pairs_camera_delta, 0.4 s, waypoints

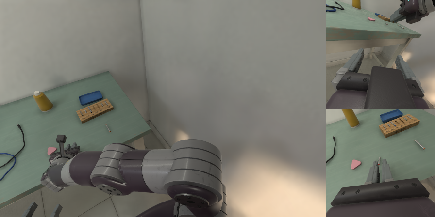R -377 162 726, -29 -19 94, 94 -25 24, 13. L -435 368 647, 11 -62 78, 99 -1 -15, 94. Camera 1480, 0 -69 -73

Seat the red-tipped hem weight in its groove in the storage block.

R: position x=-20 y=-10 z=+39 rotation rx=-0.1 ry=+0.5 rz=+0.1 grip=+5 | L: position x=+0 y=+0 z=+0 rotation rx=+0.0 ry=-0.1 rz=+0.1
